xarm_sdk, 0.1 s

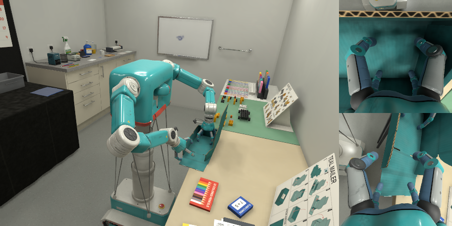R 333 -152 835, 33 62 -71, 88 -48 0, 93, tips 0 -54 123, 54 0 123, 0 53 123, -53 0 123. L 408 92 794, 1 0 -100, -66 75 0, 100, tips 0 57 123, 57 0 123, 0 -57 123, -57 0 123. Base. Camera 544 -1134 1511, -28 87 -41, 94 33 5
right.set_servo_cartesian([333.3, -152.2, 835.2, -179.8, -44.8, 61.3])
right.set_gripper_position(627)
right.move_thumb(0.0, -53.9, 123.4)
right.move_index(53.6, 0.0, 123.4)
right.move_middle(0.0, 52.5, 123.0)
right.move_ring(-53.4, 0.0, 123.1)
left.set_servo_cartesian([407.7, 92.5, 794.4, -179.7, 0.3, -138.8])
left.set_gripper_position(676)
left.move_thumb(0.0, 56.8, 123.3)
left.move_index(57.4, 0.0, 122.6)
left.move_middle(0.0, -56.9, 123.0)
left.move_ring(-56.5, 0.0, 123.1)
base.move(0.0, 0.0, 0.0)

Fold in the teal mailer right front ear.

right.set_servo_cartesian([348.4, -145.3, 834.9, -179.2, -44.0, 59.8])
right.set_gripper_position(596)
right.move_thumb(0.0, -51.5, 123.4)
right.move_index(50.2, 0.0, 123.5)
right.move_middle(0.0, 50.1, 123.0)
right.move_ring(-50.7, 0.0, 123.1)
left.set_servo_cartesian([407.1, 94.1, 786.5, -180.3, 0.5, -138.7])
left.move_thumb(0.0, 56.9, 123.3)
left.move_index(55.9, 0.0, 124.0)
left.move_middle(0.0, -56.7, 123.3)
left.move_ring(-56.5, 0.0, 123.3)
